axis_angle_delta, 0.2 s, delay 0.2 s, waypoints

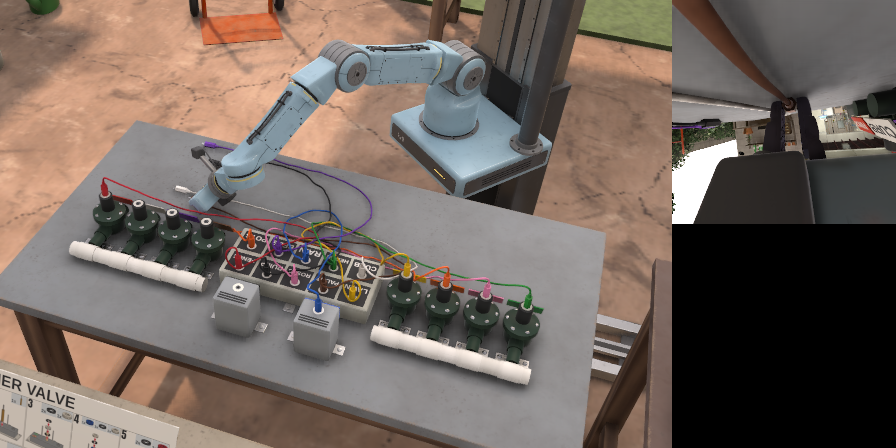R 792 -20 15, 34 -56 -75, 86 51 0, 13. Base. Camera 1264 1303 1268, -39 -60 -69, -85 52 3

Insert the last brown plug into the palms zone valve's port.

position: -0.9 0.5 3.0; rotation: 0.23 0.84 0.49 0.3; gripper: 0.0
base: 0.0 0.0 0.0
